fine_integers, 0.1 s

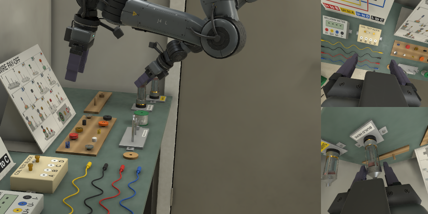R 370 -451 112, 69 -13 -72, 19 98 0, 51. L 323 261 304, 19 5 -98, 25 -97 0, 94. Base. Camera -297 1542 641, 27 -92 -29, -95 -30 6
37020,-45097,11239,2257,23614,-865,5106,32307,26066,30445,-30764,-3837,-3100,9400,0,0,0

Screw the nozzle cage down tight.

37153,-45240,11223,2526,26148,-556,5106,32327,26067,30457,-30760,-3836,-3101,9400,-2,-4,-1
